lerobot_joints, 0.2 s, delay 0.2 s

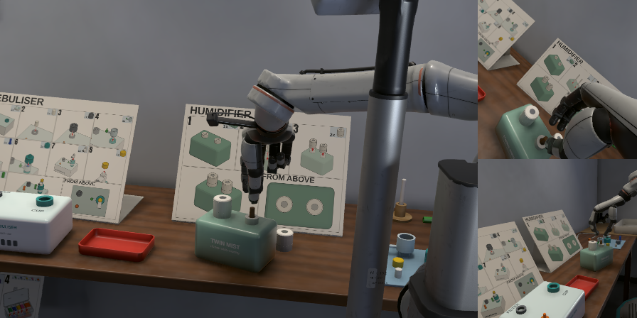R joints -59 -18 120 -62 71 54, 392 313 172, 11 0 -99, 99 2 11, 23, tips 21 45 176, 34 89 178, 9 89 177, -14 57 94, -30 55 84. Torso joints 281. Camera -992 379 688, 95 -2 -31, -1 -100 5
{"j1.pos": -59.3, "j2.pos": -18.3, "j3.pos": 119.7, "j4.pos": -62.1, "j5.pos": 71.0, "j6.pos": 54.3, "grip.pos": 17, "thumb_x.pos": 21.3, "thumb_y.pos": 44.5, "thumb_z.pos": 176.3, "index_x.pos": 34.0, "index_y.pos": 88.9, "index_z.pos": 177.8, "middle_x.pos": 9.0, "middle_y.pos": 89.0, "middle_z.pos": 177.4, "ring_x.pos": -14.1, "ring_y.pos": 56.8, "ring_z.pos": 93.9, "little_x.pos": -30.1, "little_y.pos": 55.1, "little_z.pos": 84.4, "t1.pos": 281.2}

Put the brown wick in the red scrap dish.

{"j1.pos": -59.3, "j2.pos": -18.1, "j3.pos": 121.5, "j4.pos": -62.2, "j5.pos": 69.1, "j6.pos": 56.4, "grip.pos": 16, "thumb_x.pos": 21.4, "thumb_y.pos": 43.9, "thumb_z.pos": 176.4, "index_x.pos": 33.8, "index_y.pos": 87.5, "index_z.pos": 177.7, "middle_x.pos": 9.0, "middle_y.pos": 88.3, "middle_z.pos": 178.2, "ring_x.pos": -14.1, "ring_y.pos": 57.1, "ring_z.pos": 94.3, "little_x.pos": -29.6, "little_y.pos": 54.9, "little_z.pos": 84.2, "t1.pos": 281.1}
